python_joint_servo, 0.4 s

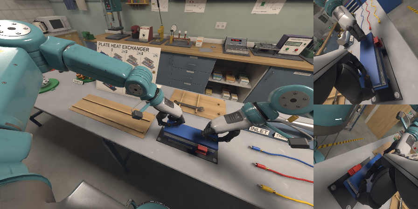R joints 107 44 -98 110 119 -57 -48, 423 -91 78, 0 0 -100, -25 97 0, 8, tips 18 31 107, 18 63 108, 7 43 74. L joints 124 43 -117 125 89 -36 13, 423 76 76, 0 1 -100, -37 93 1, 8, tips 18 -31 106, 18 -63 108, 6 -43 74. Torso joints 238. Base. Head 22 44. Camera 173 31 436, 67 27 -69, 38 -93 0
right.servo_j([1.865, 0.769, -1.712, 1.925, 2.079, -0.997, -0.830])
right.gripper.move(0.008)
right.move_thumb(0.018, 0.031, 0.107)
right.move_index(0.018, 0.063, 0.108)
right.move_middle(0.007, 0.043, 0.074)
left.servo_j([2.161, 0.755, -2.047, 2.184, 1.561, -0.624, 0.232])
left.gripper.move(0.008)
left.move_thumb(0.018, -0.031, 0.106)
left.move_index(0.018, -0.063, 0.108)
left.move_middle(0.006, -0.043, 0.074)
torso.move(0.238)
base.move(0.000, 0.000, 0.000)
head.move(0.385, 0.768)

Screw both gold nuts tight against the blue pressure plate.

right.servo_j([1.801, 0.653, -1.647, 1.757, 2.191, -1.245, -1.214])
right.move_thumb(0.018, 0.030, 0.106)
right.move_middle(0.007, 0.043, 0.073)
left.servo_j([1.972, 0.706, -1.820, 2.359, 0.990, -1.143, 1.291])
left.gripper.move(0.007)
left.move_thumb(0.018, -0.030, 0.106)
left.move_index(0.017, -0.064, 0.108)
torso.move(0.241)
